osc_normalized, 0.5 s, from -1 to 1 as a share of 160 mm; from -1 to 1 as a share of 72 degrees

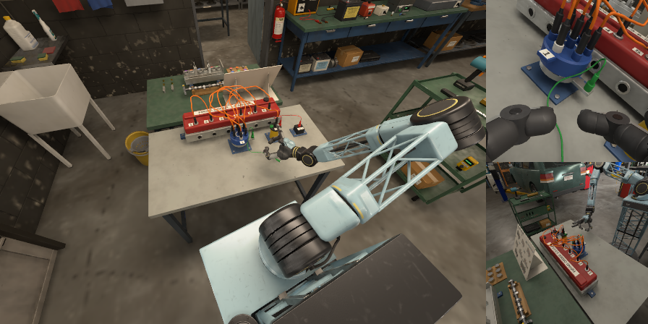R 589 -287 146, 85 34 -40, 47 -83 31, 19, tips 0 -23 158, 30 124 157, 0 20 160, -30 121 160. Base. Camera 4 169 978, 53 -27 -81, -45 -89 0

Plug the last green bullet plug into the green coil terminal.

[-0.111, -0.120, 0.004, -0.160, 0.160, -0.111, 0.74, 0.000, 0.000, 0.000, 0.000, 0.000, 0.000, 0.000, 0.000, 0.000, 0.000, 0.004, -0.002, 0.000, 0.000, 0.000]
